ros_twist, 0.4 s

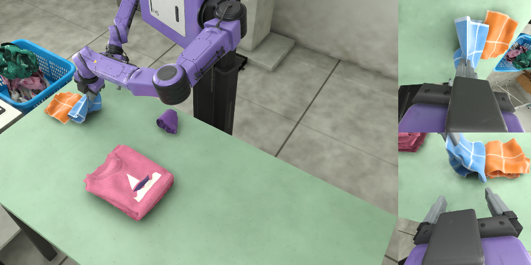R 342 -151 840, 68 44 -59, 54 -84 0, 94. L 442 -81 893, 0 -31 -95, 32 -90 29, 3. Base. Camera 802 919 1835, -43 -48 -76, -74 67 0

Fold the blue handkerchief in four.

right_twist: {linear: {x: -0.002, y: 0.003, z: 0.000}, angular: {x: 0.00, y: 0.00, z: 0.01}}
right_gripper: {position: 0.094}
left_twist: {linear: {x: -0.006, y: 0.014, z: -0.010}, angular: {x: -0.08, y: -0.02, z: 0.00}}
left_gripper: {position: 0.000}
cmd_vel: {linear: {x: 0.000, y: 0.000}, angular: {z: 0.000}}
